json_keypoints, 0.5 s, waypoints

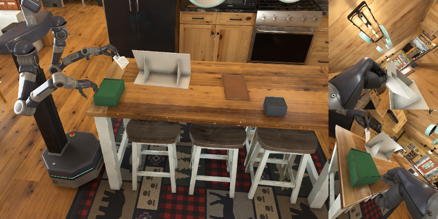R 430 -233 168, 17 19 -97, 64 73 26, 52, tips 14 14 125, 21 80 126, 4 80 126, -13 81 122, -28 83 109. L 469 202 209, 87 0 -50, -50 0 -87, 0, tips 16 -50 122, 22 -55 126, 4 -47 124, -12 -43 119, -28 -49 109. Base. Camera 1166 -1557 1170, -15 77 -62, 98 18 -2
{"right": {"points": [409.3, -255.8, 283.5, 407.1, -258.7, 158.3, 452.7, -206.6, 176.9], "thumb": [14.4, 13.7, 124.5], "index": [21.1, 80.4, 125.6], "middle": [4.2, 80.5, 125.6], "ring": [-12.7, 81.1, 121.7], "little": [-27.9, 82.8, 109.3]}, "left": {"points": [365.3, 201.9, 268.8, 464.3, 202.3, 200.3, 474.3, 202.3, 217.6], "thumb": [15.6, -50.0, 122.2], "index": [22.2, -54.6, 125.7], "middle": [4.3, -46.8, 123.6], "ring": [-11.6, -42.5, 118.8], "little": [-27.6, -49.3, 109.0]}, "base": [0.0, 0.0, 0.000]}

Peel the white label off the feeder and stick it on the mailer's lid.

{"right": {"points": [408.6, -255.6, 283.8, 406.5, -258.8, 158.6, 452.3, -206.4, 177.3], "thumb": [14.6, 13.4, 124.5], "index": [21.1, 80.6, 125.7], "middle": [4.3, 80.6, 125.8], "ring": [-12.7, 81.6, 121.7], "little": [-27.5, 83.7, 109.3]}, "left": {"points": [364.8, 202.1, 268.9, 463.9, 202.3, 200.5, 473.8, 202.3, 217.8], "thumb": [19.7, -78.9, 104.3], "index": [17.9, -21.3, 105.3], "middle": [4.7, -45.1, 122.9], "ring": [-11.6, -42.6, 118.9], "little": [-27.7, -49.3, 109.0]}, "base": [14.0, -52.1, 0.044]}
